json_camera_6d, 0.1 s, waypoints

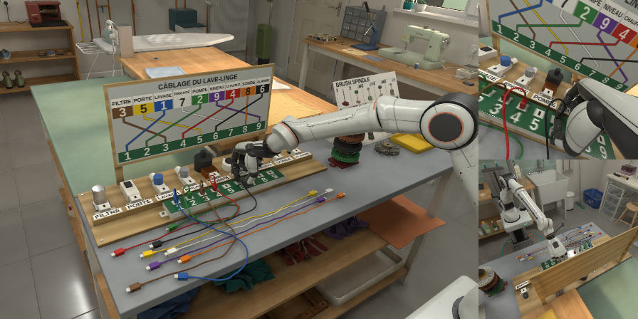R -2 75 1221, -26 85 45, -46 -52 72, 1, tips 23 50 154, 26 81 156, 9 64 89, -14 61 80, -31 59 72. Base. Camera 727, 6 -86 -51
{"arm": {"position": [-0.002, 0.075, 1.221], "rotation": [-0.849, 0.024, -0.528, -0.461, -0.523, 0.717], "gripper": 0.001, "thumb": [0.023, 0.050, 0.154], "index": [0.026, 0.081, 0.156], "middle": [0.009, 0.064, 0.089], "ring": [-0.014, 0.061, 0.080], "little": [-0.031, 0.059, 0.072]}, "base": [0.000, 0.000, 0.000]}

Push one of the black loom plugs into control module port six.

{"arm": {"position": [-0.003, 0.089, 1.227], "rotation": [-0.850, 0.027, -0.526, -0.462, -0.517, 0.720], "gripper": 0.000, "thumb": [0.027, 0.074, 0.142], "index": [0.030, 0.059, 0.143], "middle": [0.009, 0.064, 0.089], "ring": [-0.014, 0.061, 0.080], "little": [-0.031, 0.059, 0.072]}, "base": [0.000, 0.000, 0.000]}
